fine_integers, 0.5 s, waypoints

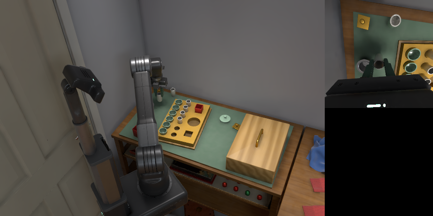R 402 576 108, 0 0 -100, 70 -71 0, 28. Base. Camera -276 -917 1445, 31 68 -66, 87 -49 -9
40164,57558,10795,-29035,-11953,-21,2846,0,0,0

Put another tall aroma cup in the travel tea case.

38718,46506,15347,-29046,-11961,5,2053,4,-17,0
